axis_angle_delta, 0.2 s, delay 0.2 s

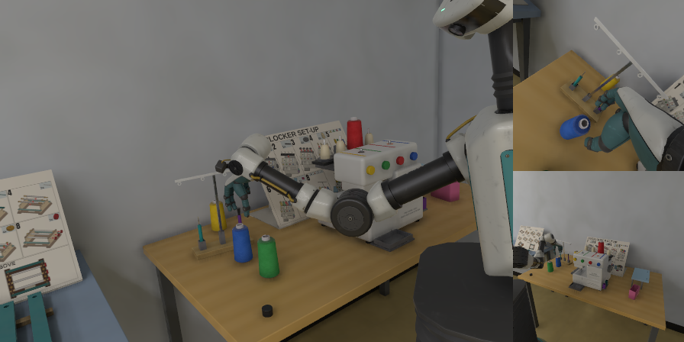R 709 -249 886, 0 -2 -100, 87 -48 1, 66, tips 15 6 125, 24 87 126, 6 87 126, -10 40 66, -22 40 59. Base. Camera 139 687 1277, 45 -86 -25, -89 -44 -10

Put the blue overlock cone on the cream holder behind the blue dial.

position: 0.1 0.3 -0.2; rotation: 0.99 -0.03 0.10 0.7; gripper: 6.6; thumb: 0.0 0.0 0.0; index: 0.0 0.0 0.0; middle: 0.0 0.0 0.0; ring: 0.0 0.0 0.0; little: 0.0 0.0 0.0
base: 0.0 0.0 0.0
